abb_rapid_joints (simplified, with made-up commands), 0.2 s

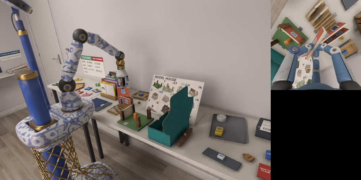R joints 28 21 13 111 -7 51 -30, 449 -129 1009, -4 -1 -100, 95 32 -4, 4, tips 0 -14 147, 8 5 145, -6 5 144. Torso joints 582. Base. Camera -496 -1165 1548, 67 64 -38, 66 -75 -10
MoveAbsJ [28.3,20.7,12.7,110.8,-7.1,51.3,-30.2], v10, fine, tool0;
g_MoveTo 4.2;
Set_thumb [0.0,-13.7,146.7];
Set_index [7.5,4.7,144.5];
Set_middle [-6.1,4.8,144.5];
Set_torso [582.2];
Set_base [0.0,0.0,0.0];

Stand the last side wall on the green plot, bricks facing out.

MoveAbsJ [35.4,21.8,13.5,108.3,-9.1,53.7,-49.9], v300, fine, tool0;
g_MoveTo 0.0;
Set_thumb [0.0,1.2,138.9];
Set_index [4.0,-6.2,139.5];
Set_middle [-3.0,-6.0,140.3];
Set_base [0.1,0.1,0.0];
